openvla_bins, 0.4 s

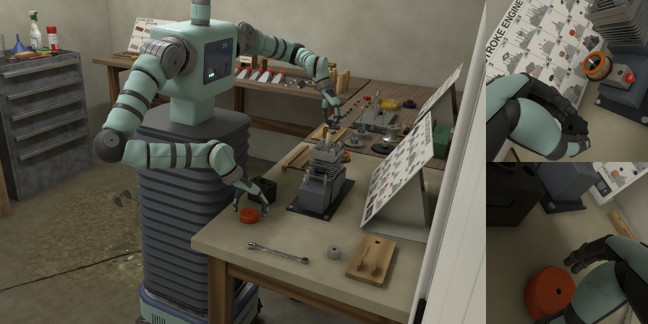R 19 144 1310, -4 91 41, 99 8 -9, 69, tips 13 -1 104, 18 80 105, 3 80 105. L 316 -148 1589, -3 91 41, -61 -34 71, 23, tips 13 -21 105, 18 -57 105, 4 -57 105. Base. Camera 694, 3 -91 -41

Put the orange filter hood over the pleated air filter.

128 135 131 128 128 128 217 128 128 128 128 128 128 128 128 128 128 128 128 128 128 128 26 128 127 128 128 128 128 128 128 128 128 128 128
